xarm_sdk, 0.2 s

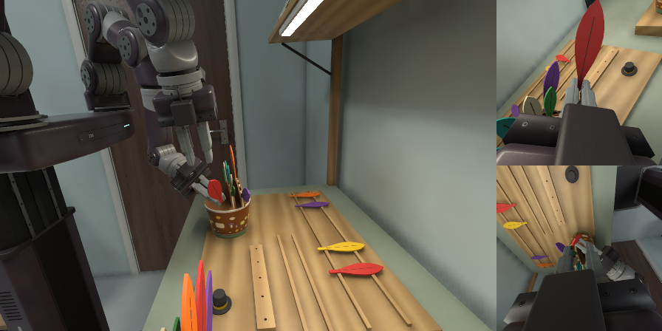R 394 -183 304, 6 23 -97, -100 0 -6, 24. L 408 -87 170, 71 -57 -41, -69 -48 -54, 8. Base. Camera 474 -621 413, 2 96 -30, 100 -5 -6
right.set_servo_cartesian([393.6, -182.9, 303.6, -176.3, 13.4, -89.0])
right.set_gripper_position(215)
left.set_servo_cartesian([407.6, -87.5, 169.8, -126.8, -47.4, -99.7])
left.set_gripper_position(70)
base.move(0.0, 0.0, 0.0)

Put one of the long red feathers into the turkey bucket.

right.set_servo_cartesian([392.7, -165.3, 319.5, -179.4, 17.7, -105.4])
left.set_servo_cartesian([420.4, -75.3, 210.0, -103.7, -46.1, -116.1])
left.set_gripper_position(0)
base.move(0.0, 0.2, 0.0)
